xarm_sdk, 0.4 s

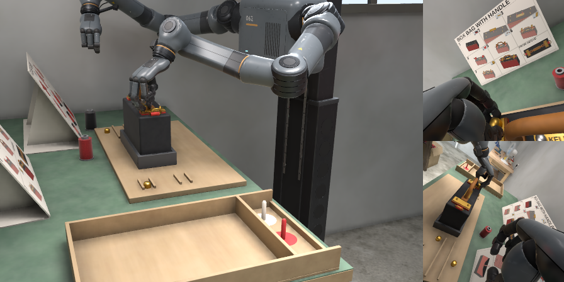R 560 -383 285, 0 0 -100, 50 87 0, 9, tips 17 29 107, 25 64 109, 6 44 75, -13 40 67. L 598 30 192, 0 0 -100, -98 -17 0, 10, tips 16 -34 123, 25 -61 124, 6 -60 124, -13 -40 63. Base. Camera 1210 1171 519, -57 -76 -32, -80 59 1
right.set_servo_cartesian([559.6, -382.9, 285.2, -179.8, 0.0, 150.1])
right.set_gripper_position(77)
right.move_thumb(17.4, 28.7, 107.4)
right.move_index(25.5, 63.9, 109.1)
right.move_middle(5.6, 43.9, 74.9)
right.move_ring(-13.1, 40.3, 66.9)
left.set_servo_cartesian([598.0, 29.6, 192.5, -179.9, -0.1, -80.0])
left.set_gripper_position(85)
left.move_thumb(15.9, -34.4, 122.7)
left.move_index(24.8, -60.8, 124.1)
left.move_middle(5.6, -60.1, 124.2)
left.move_ring(-13.2, -40.4, 63.0)
base.move(0.0, 0.0, 0.0)

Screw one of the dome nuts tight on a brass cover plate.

right.set_servo_cartesian([559.9, -382.9, 285.1, -179.8, 0.0, 150.1])
right.move_thumb(17.4, 28.2, 108.0)
right.move_index(25.4, 64.0, 109.1)
right.move_middle(5.6, 44.1, 75.1)
right.move_ring(-13.1, 40.3, 67.0)
left.set_servo_cartesian([598.4, 30.4, 192.3, -179.9, -0.1, -90.3])
left.set_gripper_position(0)
left.move_thumb(20.8, -62.3, 110.1)
left.move_index(23.9, -46.1, 118.5)
left.move_middle(5.6, -45.1, 117.2)
left.move_ring(-13.2, -40.3, 58.9)
base.move(0.1, 0.0, 0.0)
